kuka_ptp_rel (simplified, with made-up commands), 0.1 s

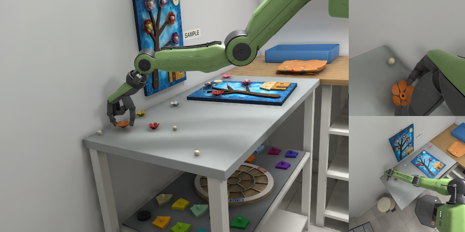R joints 39 10 53 -56 13, 690 -278 25, 0 0 -100, 96 -29 0, 27, tips 15 17 124, 15 74 125, 6 44 71, -10 40 64. Torso joints 737. Base. Camera 503 762 379, 1 -95 -32, -100 2 -10

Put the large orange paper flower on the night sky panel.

PTP_REL {A1 -0.99, A2 1.12, A3 4.11, A4 -4.07, A5 2.49}
GRIP(23.9)
